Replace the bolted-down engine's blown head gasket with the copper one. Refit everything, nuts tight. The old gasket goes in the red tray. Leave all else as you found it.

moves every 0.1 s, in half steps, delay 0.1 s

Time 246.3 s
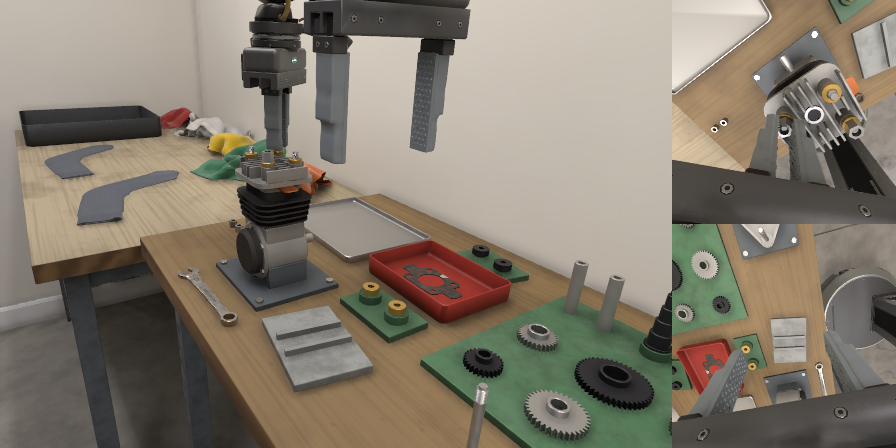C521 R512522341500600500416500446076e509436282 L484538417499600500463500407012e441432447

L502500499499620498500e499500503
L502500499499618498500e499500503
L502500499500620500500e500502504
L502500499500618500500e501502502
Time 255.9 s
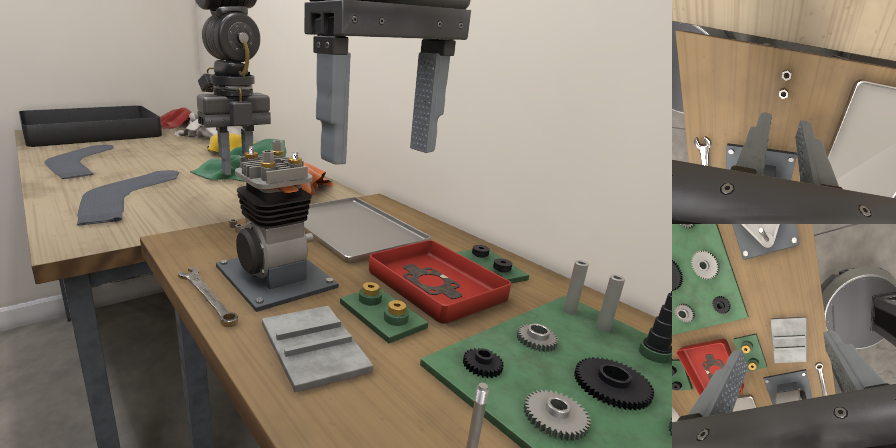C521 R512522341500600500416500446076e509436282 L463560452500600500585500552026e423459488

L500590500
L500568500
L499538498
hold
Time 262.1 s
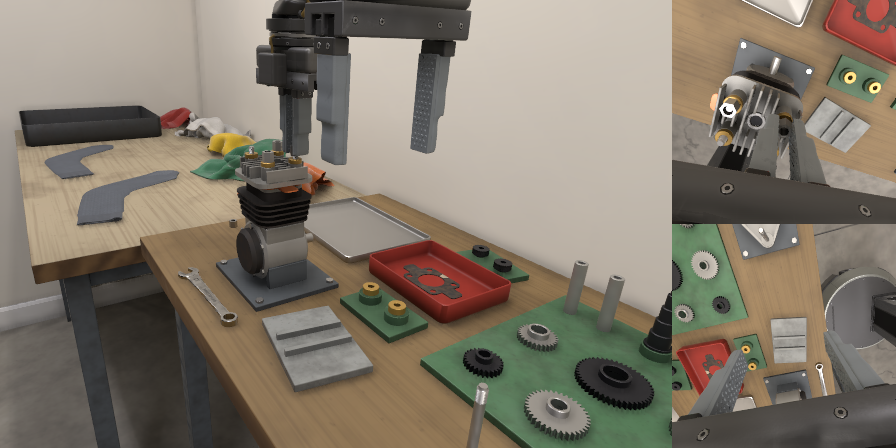C521 R512522341500600500416500446076e509436282 L491537406500600500557500418012e445436438

L497502499500618500500e501502497
L497502499500620500500e502508504
L497502499500620500500e501504502
L497502499500620500500e502502499
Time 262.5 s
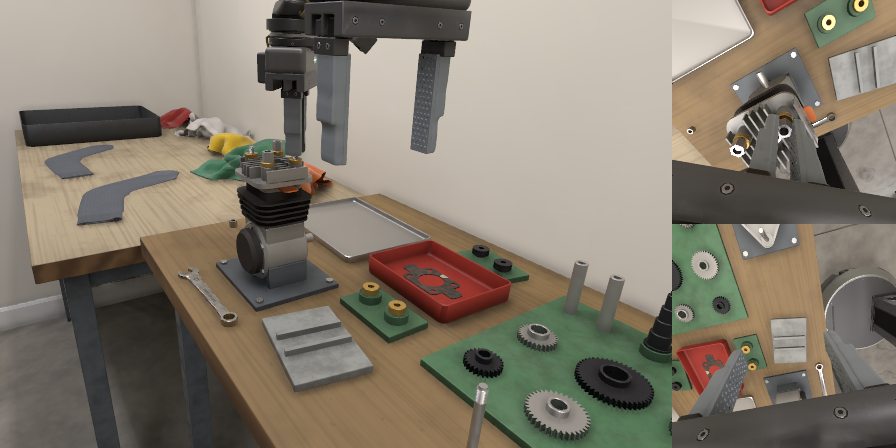C521 R512522341500600500416500446076e509436282 L491537406500600500474500404012e445436438

L497502499500618500500e502502499
L498502501501620502500e501500497
L498502501501618502500e502502499
L498502501500620500500e502506504
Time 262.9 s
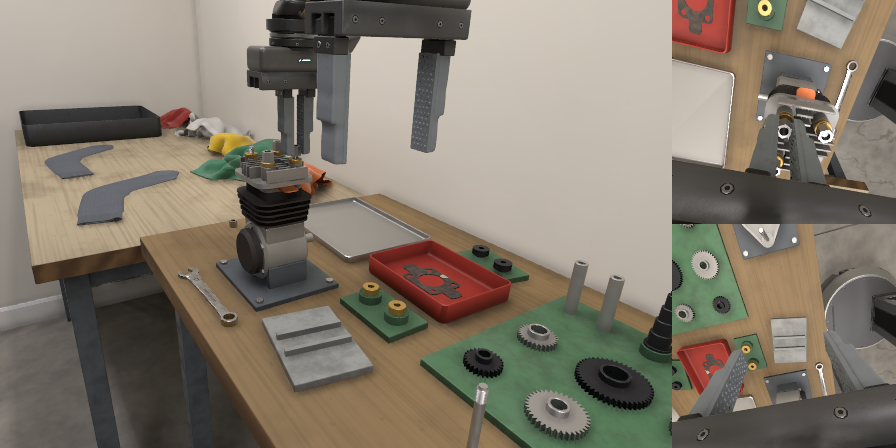C521 R512522341500600500416500446076e509436282 L491537406500600500409500458012e445436438

L498502501500620500500e500502500
L498502501501620502500e502502499
L498502501501616502500
L498502501501608502500
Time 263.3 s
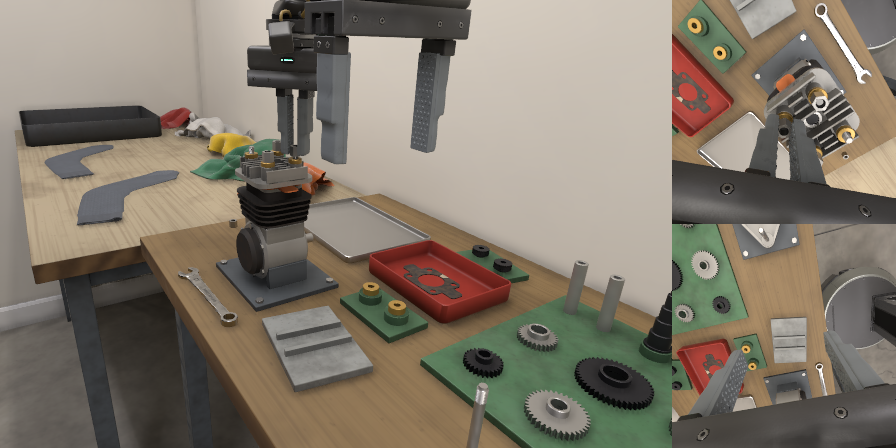C521 R512522341500600500416500446076e509436282 L491537406500600500409500542012e446436438

L498502501500570500500
L498502501500526500500
hold
hold
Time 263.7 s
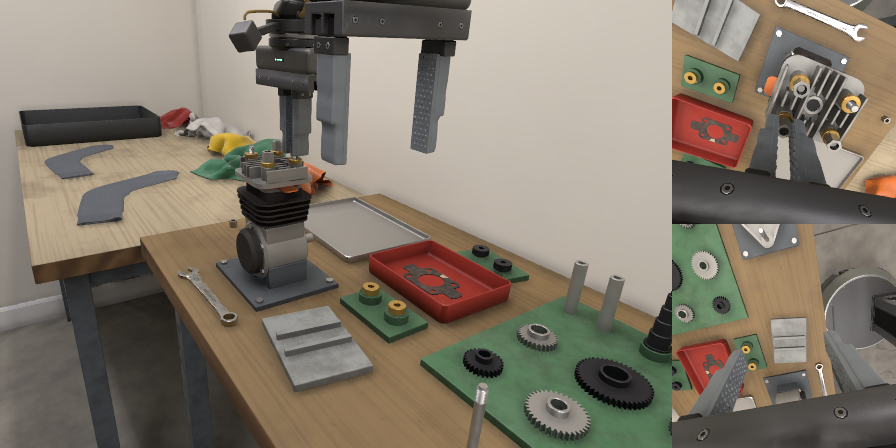C521 R512522341500600500416500446076e509436282 L491537406500600500435500576012e445434436

L498502501501500502510
L498502501501500502509
hold
L500500500500498500500
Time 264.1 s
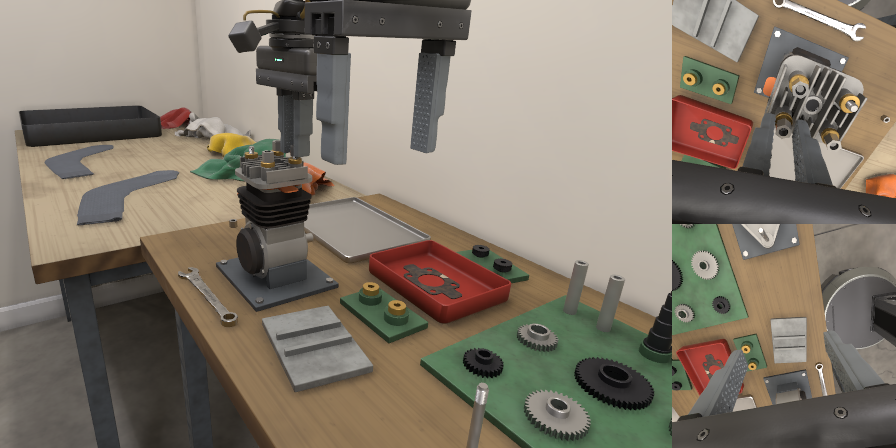C521 R512522341500600500416500446076e509436282 L491538406500600500435500576021e445434436

L500500500500490500500
L500500500500450500500
L500500500500408500500
L500498500500386500500
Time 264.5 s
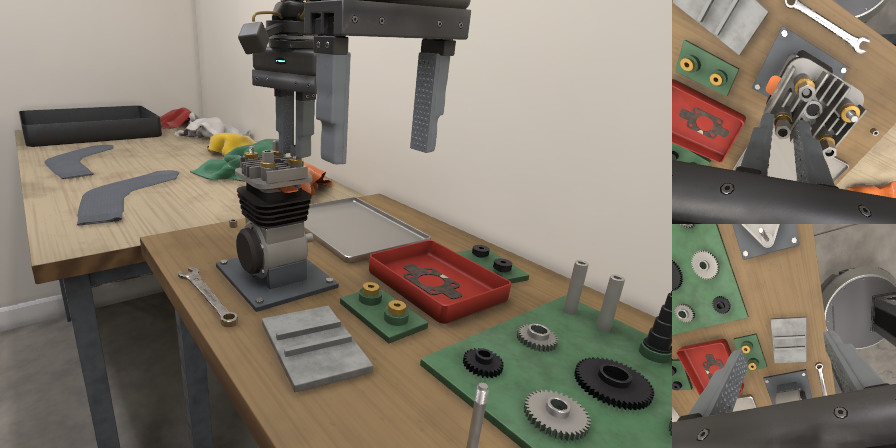C521 R512522341500600500416500446076e509436282 L491538406500600500418500558021e445435437

L500498500500382500500
L500500500500382500500
L499500498500382500500
L500500500500380500500
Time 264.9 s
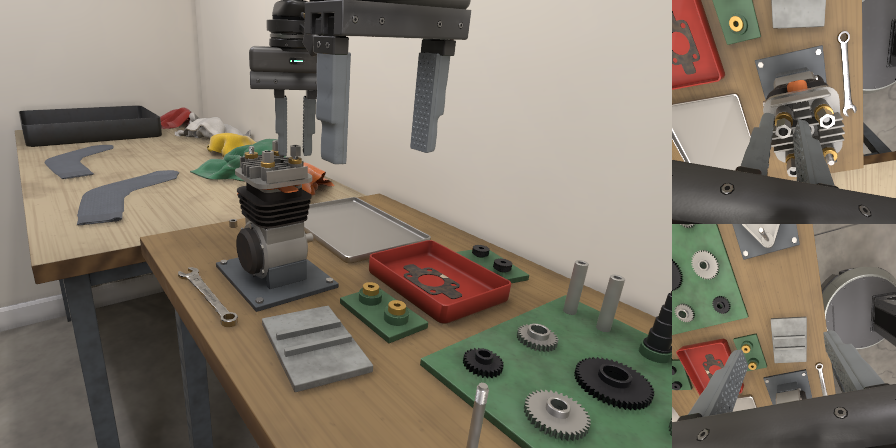C521 R512522341500600500416500446076e509436282 L491538406499600500403499476021e447440441

L498500501500382500500
L498500501502380499500
L500498500500380500500
L500500500500382500500e502512506
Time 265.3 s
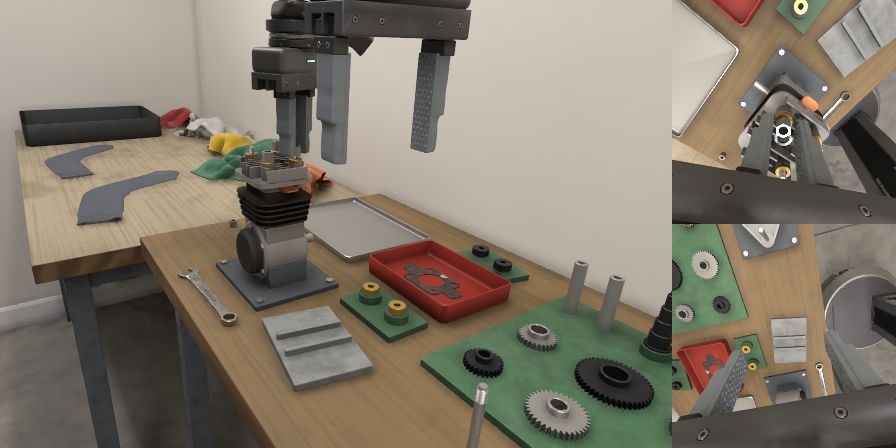C521 R512522341500600500416500446076e509436282 L491537406500600500457500410021e448447445

L500500500500382500500e500502500
L499500498500382500500e500496496
L500498500500380500500e500500500
L500498500500380500500e499496498
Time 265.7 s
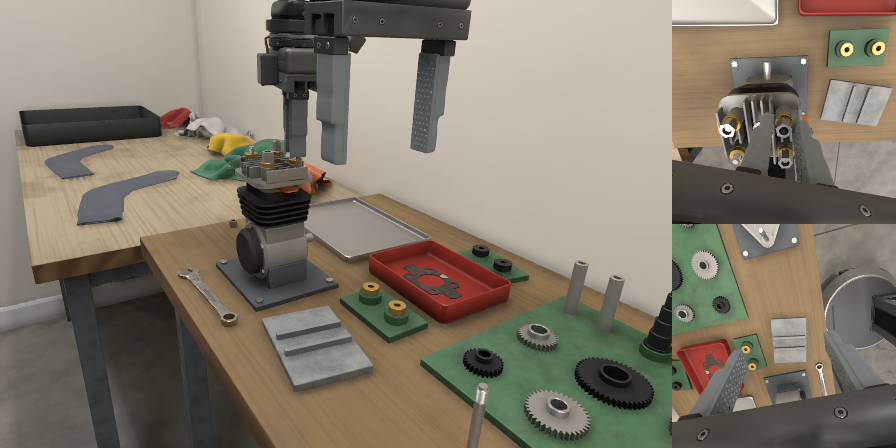C521 R512522341500600500416500446076e509436282 L491537406500600499541499409021e448448446

L500500500500382500500
L500500500500380500500e501500497
L500500500500380500500e499496498
L498498501500382500500e498492496
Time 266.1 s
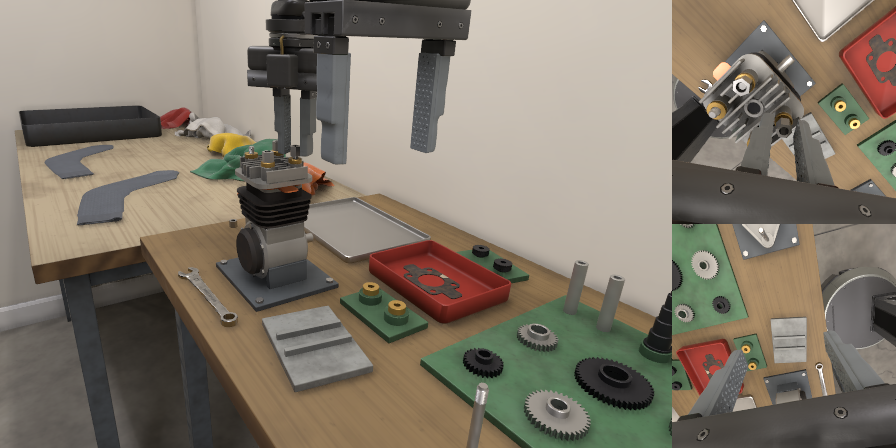C521 R512522341500600500416500446076e509436282 L491537406501600500596499473021e448449446

L497500499500382500500e500502500
L500500500500382500500e502504499
L500500500498382501500e501498497
L501500502500380500500e500498500
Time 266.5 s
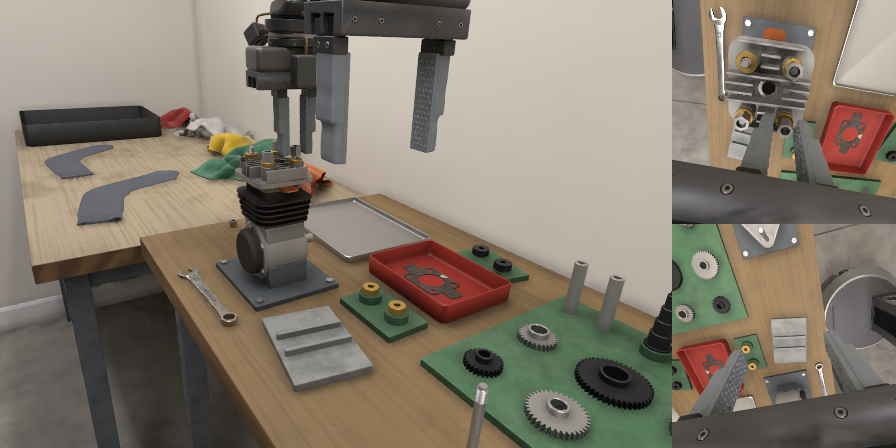C521 R512522341500600500416500446076e509436282 L491537406501600500583499556021e448448446

L498500501500390500500e498494496
L500500500500430500500
L500498500500472500500
hold
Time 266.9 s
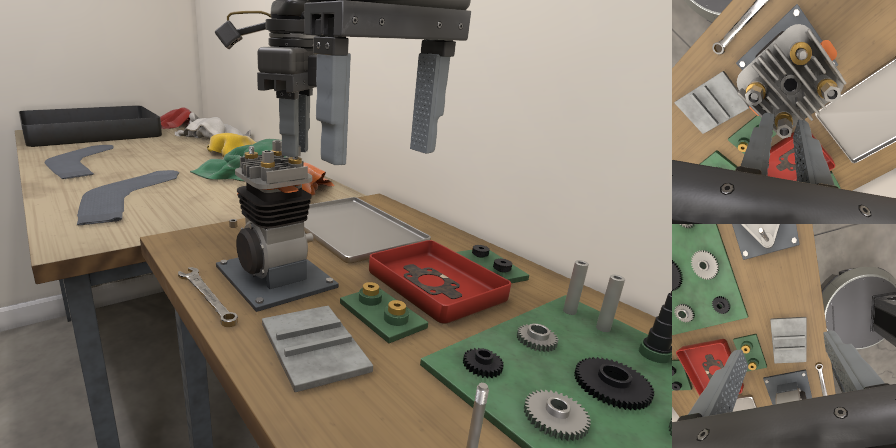C521 R512522341500600500416500446076e509436282 L491537406500600500533499594021e448447445

hold
L498500501500502500479
hold
hold
hold
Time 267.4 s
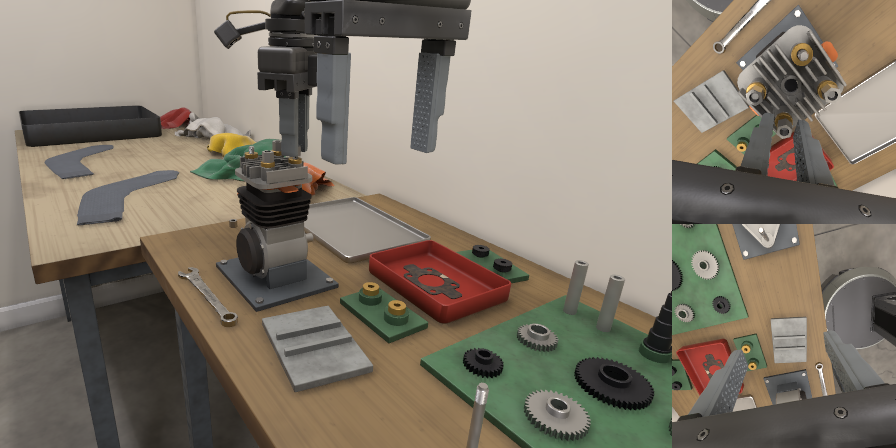C521 R512522341500600500416500446076e509436282 L491537406500600501533499594014e448448446

hold
hold
L500500500500508500500
L500500500500548500500e497484493
L500500500500592500500
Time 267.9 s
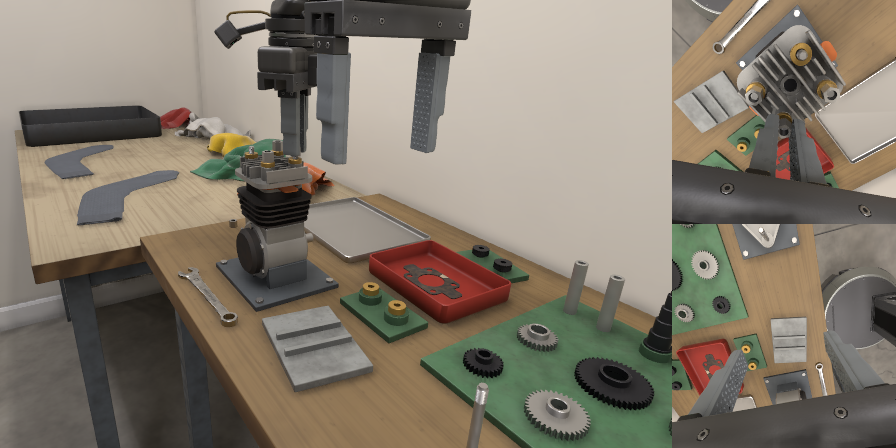C521 R512522341500600500416500446076e509436282 L491537406500600500535500594012e448447446

L500500500500614500500
L499500498500618500500e493470483
L499500498500620500500
L499500498500618500500
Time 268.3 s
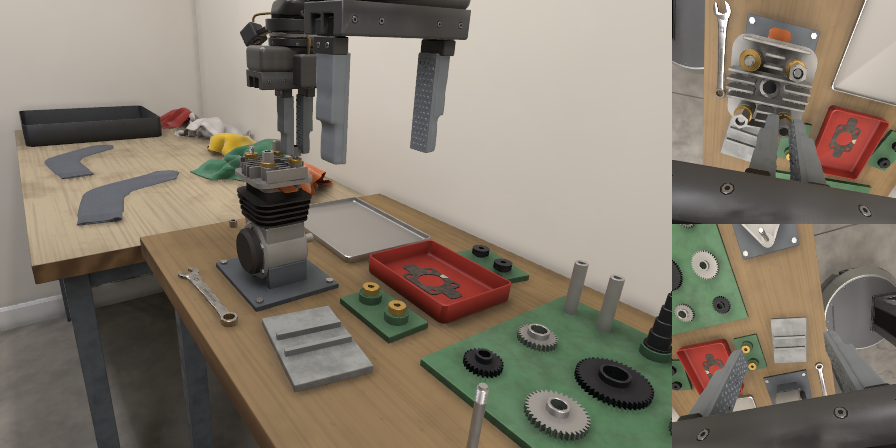C521 R512522341500600500416500446076e509436282 L491537406500600500590500544012e447442443

L499500498500620500500
L499500498500620500500e493472477
L499500498500620500500e496484484
L497500499500620500500e500496496
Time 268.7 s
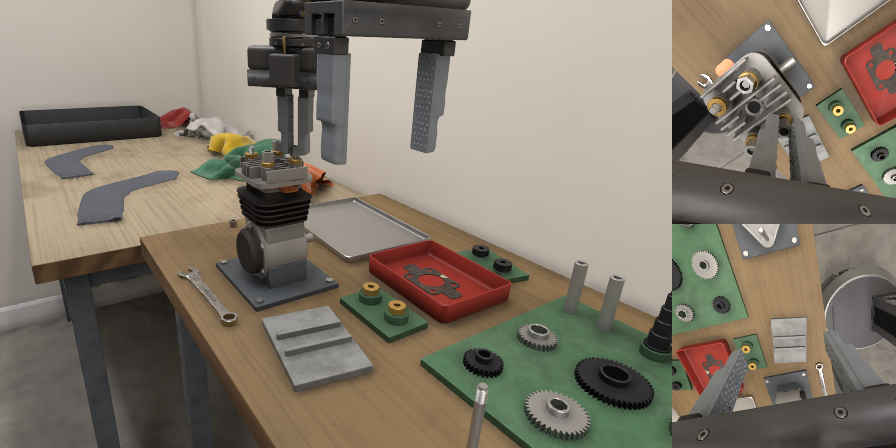C521 R512522341500600500416500446076e509436282 L491537406500600500591500460012e446437439

L497500499500618500500e499498498
L497500499500618500500e500500500
L497500499500620500500e501504502
L497500499500618500500e500500500
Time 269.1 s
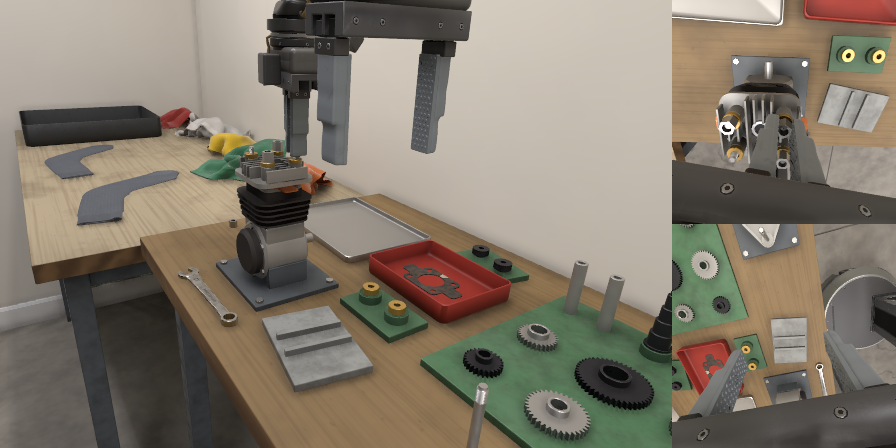C521 R513522341500600500416500446076e509436282 L491537406500600500526500404012e445436438

L497500499500618500500e501502502
L497500499500620500500e502504504
L498500501500620500500
L498500501500618500500e500500500
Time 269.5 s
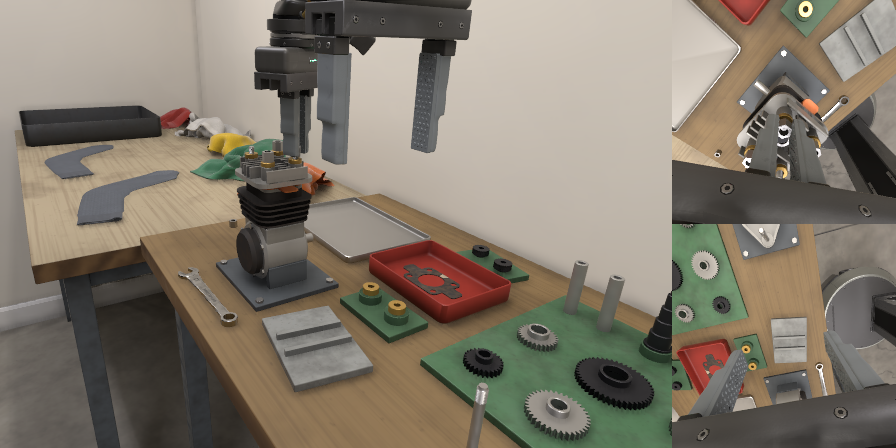C521 R513522341500600500416500446076e509436282 L491537406500600500443500418012e446436438

L498500501500620500500e502504504
L498500501500620500500e501502502
L498500501500620500500e500502500
L498500501500618500500
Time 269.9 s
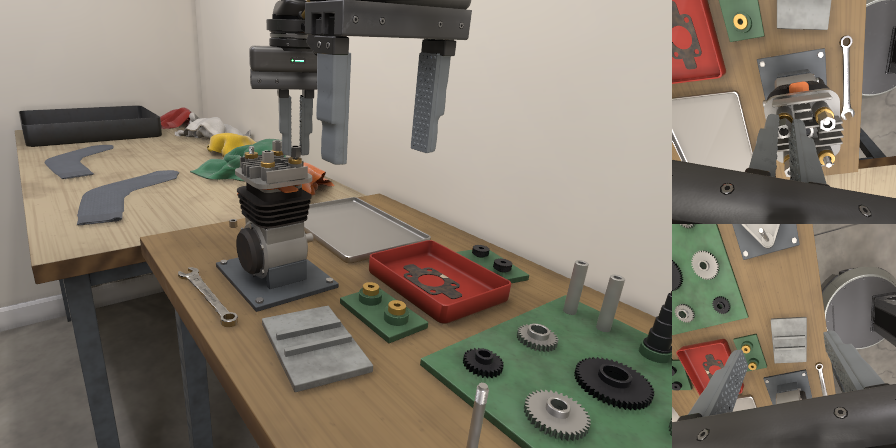C521 R512522341500600500416500446076e509436282 L491537406500600500400500503012e446436438

L498500501500620500500
L498500501500610500500
L498500501500570500500
L500500500500528500500
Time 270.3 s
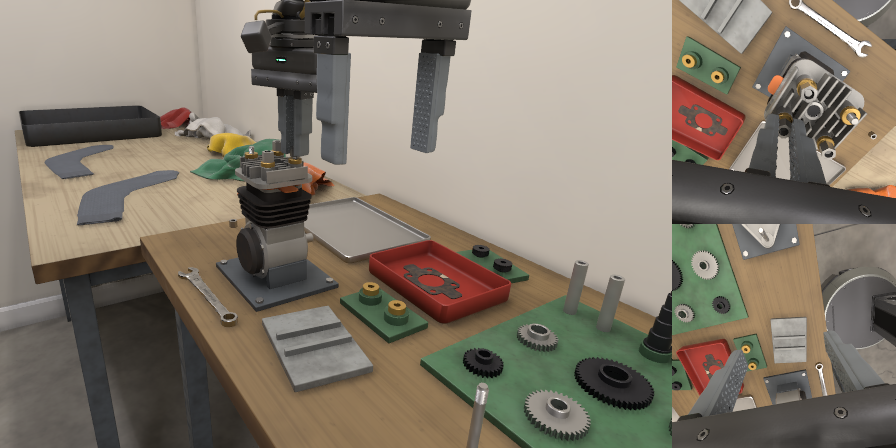C521 R512522341500600500416500446076e509436282 L491537406500600500428500569012e445433435

hold
hold
L500500500502498499510
L500500500502498499509
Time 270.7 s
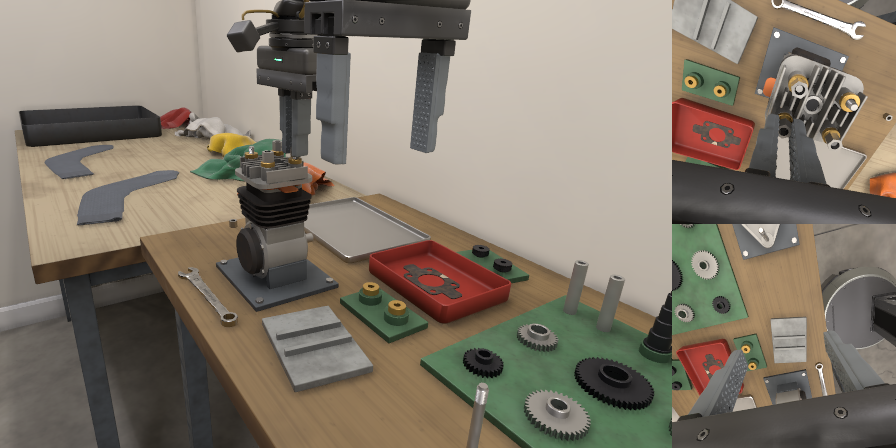C521 R512522341500600500416500446076e509436282 L491537406500600500437500578012e444432434

L500500500500500500500
hold
L499500503500492500500
L498500501500452500500
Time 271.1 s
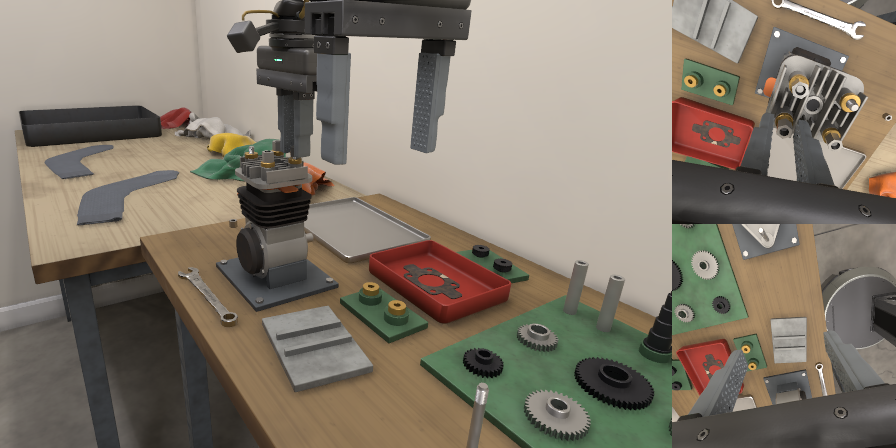C521 R512522341500600500416500446076e509436282 L491538406500600500437500578021e444432434

L500500500500408500500
L500500500500386500500
L501500502500380500500
L500500500500380500500
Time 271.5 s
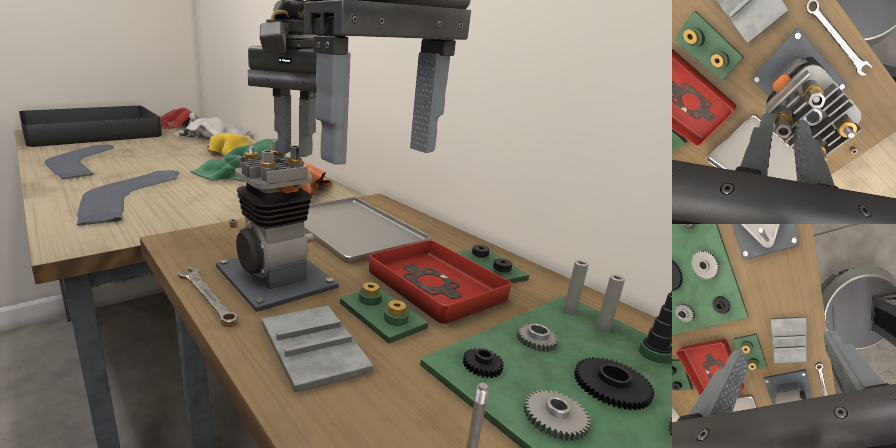C521 R512522341500600500416500446076e509436282 L491538406500600500406500533021e446436437

L500500500500382500500
L499500498500380500500
L500498500500380500500
L500500500500380500500
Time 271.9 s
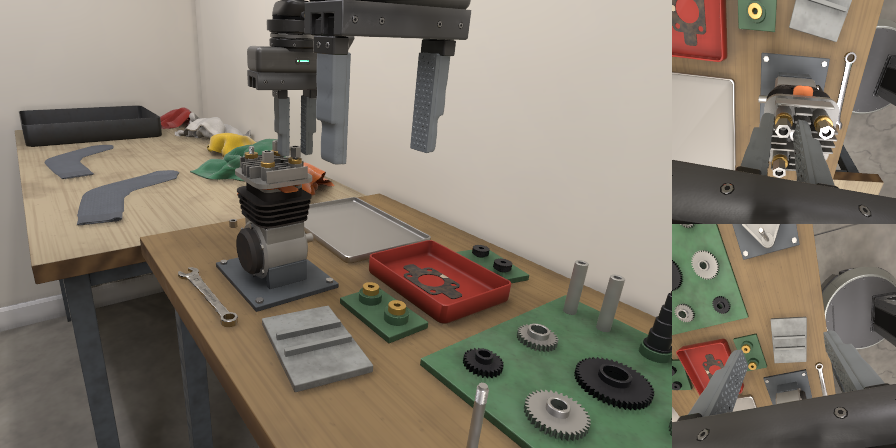C521 R512522341500600500416500446076e509436282 L491538406500600500414499449021e447442442

L498500501500382500500
L498500501500382500500
L500500500500382500500e503510503
L500500500500382500500e502502499
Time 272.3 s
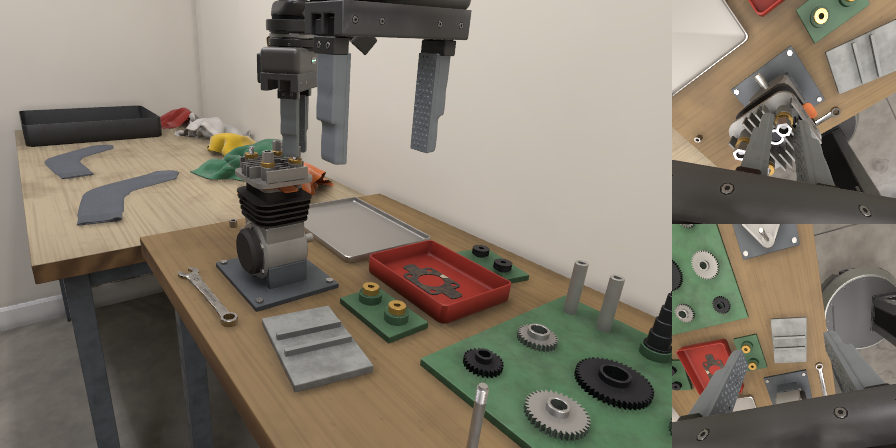C521 R512522341500600500416500446076e509436282 L491537406500600499485499401021e448448446

L500498500502380499500e501498497
L500500500500380500500e502504499
L500500500500382500500e500496496
L500500500500380500500
